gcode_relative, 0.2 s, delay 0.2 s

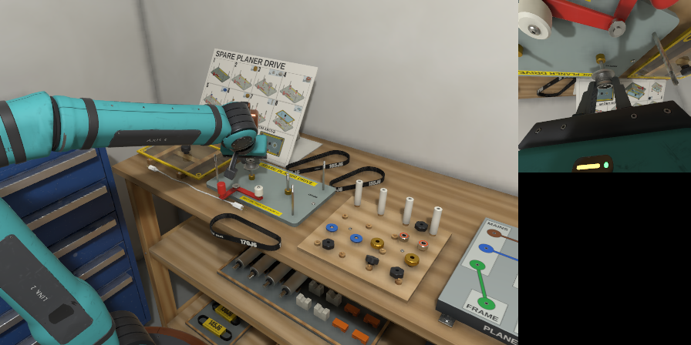R 537 -99 77, 63 22 -75, -32 95 0, 28. Camera -298 -589 612, 75 42 -51, 46 -89 -5

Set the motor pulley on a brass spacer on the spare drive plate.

G91 G1 X-1.1 Y-0.1 Z-0.6 A0.0 B0.0 C0.0 S18.5
